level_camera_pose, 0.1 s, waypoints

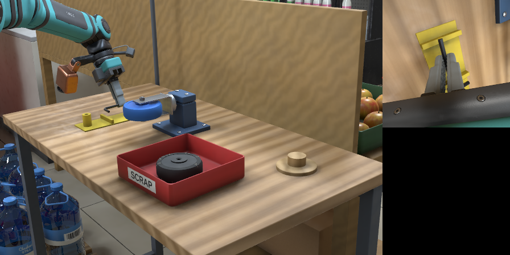R -224 438 1465, 34 87 -35, 50 -48 -72, 5. Camera 481, -1 34 94, 100 4 0
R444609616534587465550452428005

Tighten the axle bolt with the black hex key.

R444611616533587464550451429000
